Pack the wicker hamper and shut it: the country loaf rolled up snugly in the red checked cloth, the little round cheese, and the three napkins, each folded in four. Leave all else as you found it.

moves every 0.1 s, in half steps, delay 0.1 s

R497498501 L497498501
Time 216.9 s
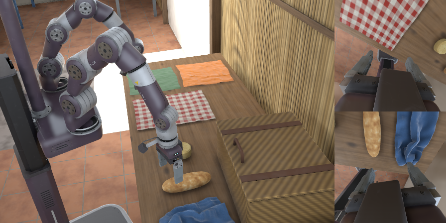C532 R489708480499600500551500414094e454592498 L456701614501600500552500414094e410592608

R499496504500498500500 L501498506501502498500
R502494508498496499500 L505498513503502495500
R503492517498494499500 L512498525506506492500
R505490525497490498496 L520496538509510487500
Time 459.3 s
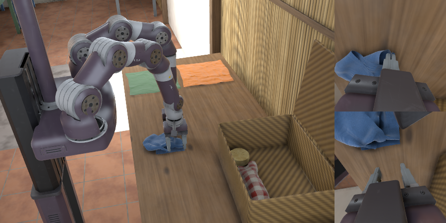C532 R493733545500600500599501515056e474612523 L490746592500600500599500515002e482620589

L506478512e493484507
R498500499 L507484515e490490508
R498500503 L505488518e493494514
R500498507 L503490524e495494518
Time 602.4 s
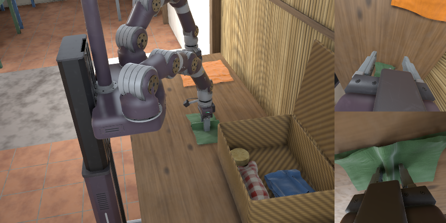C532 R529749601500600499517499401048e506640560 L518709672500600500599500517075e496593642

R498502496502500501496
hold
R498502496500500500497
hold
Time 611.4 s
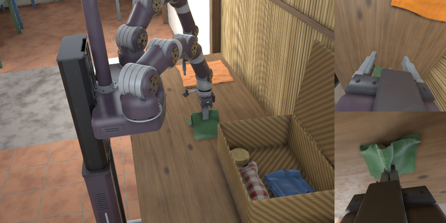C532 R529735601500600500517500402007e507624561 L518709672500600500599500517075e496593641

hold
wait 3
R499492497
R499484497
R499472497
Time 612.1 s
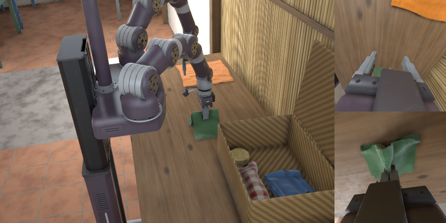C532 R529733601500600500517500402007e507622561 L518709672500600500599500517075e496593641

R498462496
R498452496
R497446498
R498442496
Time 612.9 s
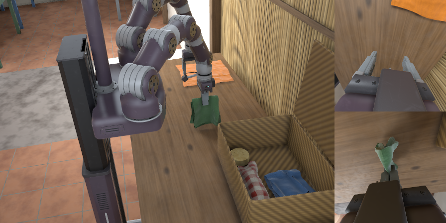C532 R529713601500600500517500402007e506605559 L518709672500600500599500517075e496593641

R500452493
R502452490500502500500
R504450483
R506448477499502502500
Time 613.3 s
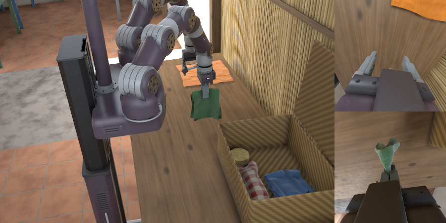C532 R530701599500600500516500401007e505594556 L518709672500600500599500517075e496593641

R507448473499502502500
R509448470500502500500
R513448467500504500500
R512450465
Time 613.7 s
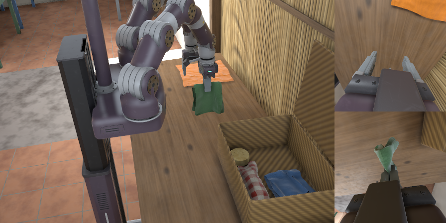C532 R532690593500600501514501401007e505584550 L518709672500600500599500517075e496593642

R512450465498504499500
R512452465
R512456465499504502500
R511460466
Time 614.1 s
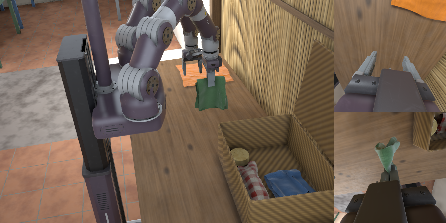C532 R535680586500600500512500401007e505575543 L518709672500600500599500517075e496593642

R510464468500502500500
R509470472498502499500
R508474478498502499500
R504480483500502500500
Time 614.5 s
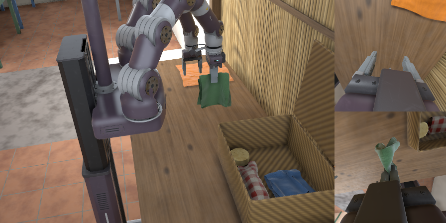C532 R538674581500600500510500401007e505570539 L518709672500600500599500517075e496593642

R501488488
R500494493
hold
hold
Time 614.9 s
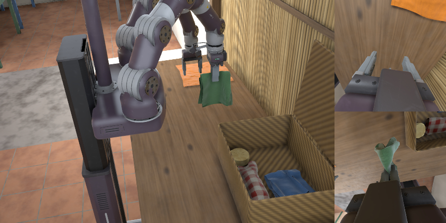C532 R538672579500600500510500400007e505569537 L518709672500600500599500517075e496593642

hold
hold
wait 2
R500498493
R504498488
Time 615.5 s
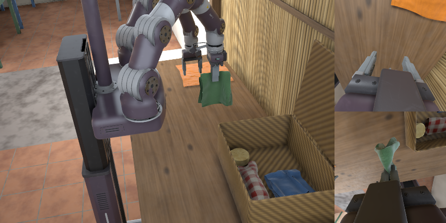C532 R538672579500600500510500400007e505569537 L518709672500600500599500517075e496593642

R508498478
R510498468
R514498459
R519498455
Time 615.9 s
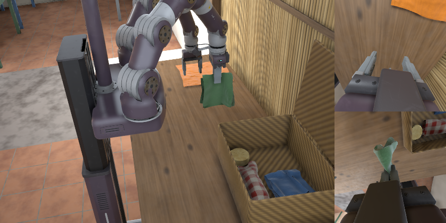C532 R541672573500600501510501400007e507568534 L518709672500600500599500517075e496593642

R523500450
R523500445
R525498442
R529498440
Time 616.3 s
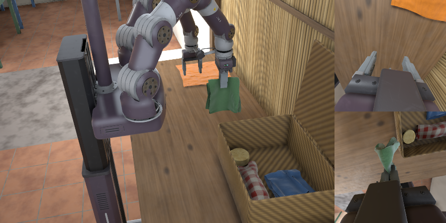C532 R546672564500600501510501400007e509566530 L518709672500600500599500517075e495593642

R529498440
R531498441
R533498442
R533498445
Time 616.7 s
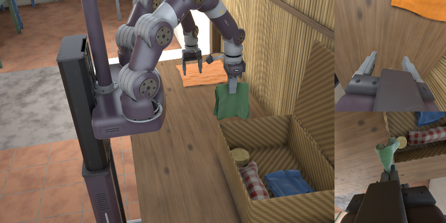C532 R554672550499600501510501400007e513565522 L518709672500600500599500517075e495593642

R532498450
R531498456
R531500463
R530500470
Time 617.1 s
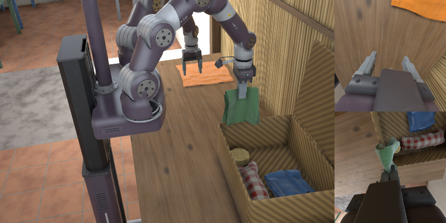C532 R561672541499600501510501400007e517566517 L518709672500600500599500517075e495593642

R536500476
R542504478
R550510481
R553514483
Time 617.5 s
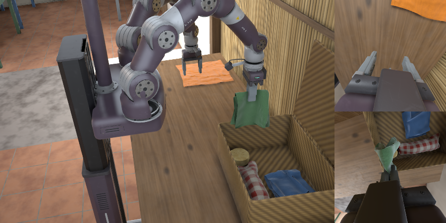C532 R571674537499600500510500400007e523570515 L518709672500600500599500517075e495593642

R556516485
R557520488
R551522489
R546524493
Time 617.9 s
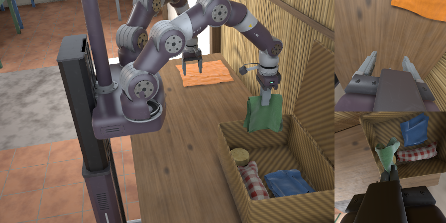C532 R583678534499600500510500400007e531579515 L518709672500600500599500517075e495593642

R537524496
R526526498
R519534501
R513542502
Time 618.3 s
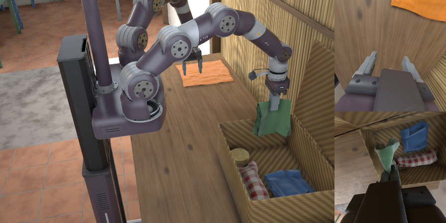C532 R590685534499600500510500400007e536587515 L518709672500600500599500517075e495593642

R510550502
R510556502
R509560504
R508558503
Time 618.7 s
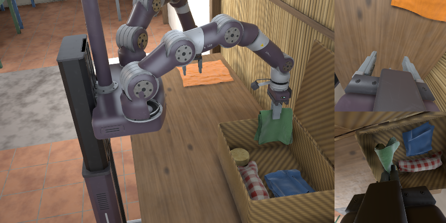C532 R592695535499600500510500400007e539594516 L518709672500600500599500517075e495593642

R505552503
R503546502
R502532501
R501520498
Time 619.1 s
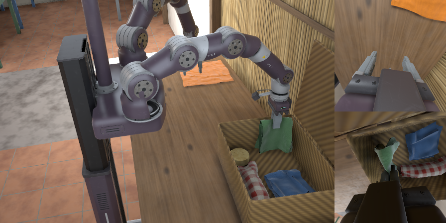C532 R593707536499600500510500400007e542606518 L518709672500600500599500517075e495593642

R501508498
hold
hold
hold
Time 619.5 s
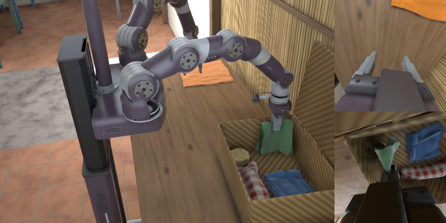C532 R594709536500600500510500400007e542607518 L518709672500600500599500517075e495593642

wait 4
R498502503
R496504512
R496508519503500499500
R495512525
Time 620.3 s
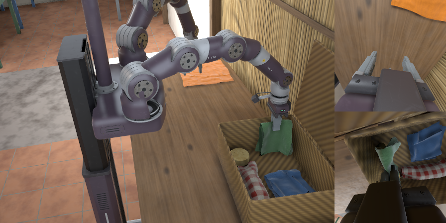C532 R594709538499600500510500400007e542608519 L518709672500600500599500517075e495593642

R494516530503500499500
R494518530506500499500
R494518523507500500500
R495518514507500500500
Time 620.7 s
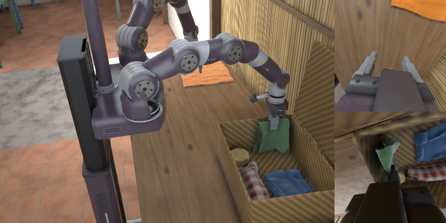C532 R593713544500600503510503401007e542612522 L518709672500600500599500517075e495593642

R498518503507500500500
R500518493507500500500
R500518483510500500500
R500520476512500501500
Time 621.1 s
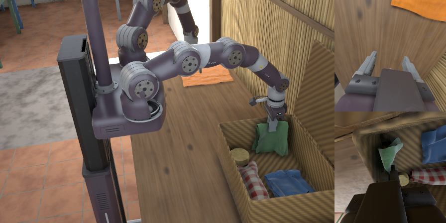C532 R593718545499600508510508401007e543616520 L518709672500600500599500517075e495593642

R499518473513500502500
R502518472514500500500
R501518474513500499500
R500520476512500501500
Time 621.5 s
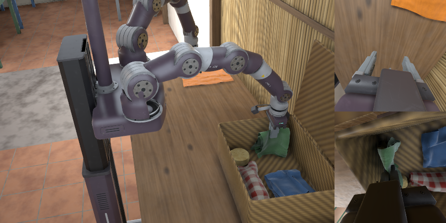C532 R593722541498599517510517402007e544618515 L518709672500600500599500517075e495593642

R500518478512500501500
R500518478510500500500
R502518477510500500500
R500518478510500500500
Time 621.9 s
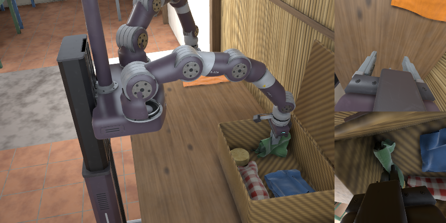C532 R594726536498597525510525404007e546622510 L518709672500600500599500517075e495593642

R499518477510500502500
R499518477510500502500
R499520477510500500500
R502518477510502500500
